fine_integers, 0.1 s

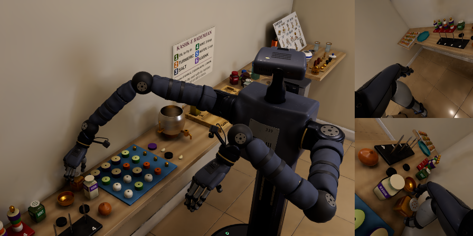R 521 -657 80, 3 -17 -98, 99 17 0, 63, tips 15 8 124, 24 86 126, 6 86 126, -10 40 66, -22 39 60. L 546 15 367, 0 0 -100, -93 37 0, 96, tips 15 12 123, 21 -106 124, 4 -106 125, -13 -107 122, -28 -104 102. Base. Camera 1287 463 1192, -68 -51 -53, -60 80 1
52103,-65730,7987,19321,23003,-1757,6322,1510,757,12440,2407,8570,12564,607,8589,12563,-1016,4013,6598,-2166,3866,5961,54561,1477,36700,17644,-25987,-51,9600,1504,1197,12309,2111,-10565,12424,400,-10619,12530,-1255,-10691,12154,-2815,-10436,10223,0,0,0

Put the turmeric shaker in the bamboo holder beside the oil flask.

52124,-65751,6557,19309,22973,-1732,6370,1526,767,12440,2405,8540,12568,606,8606,12566,-1021,4005,6575,-2118,3873,5937,54549,1536,36703,17677,-25965,-53,9600,1502,1197,12309,2111,-10565,12424,400,-10619,12530,-1256,-10691,12154,-2817,-10436,10223,10,0,3
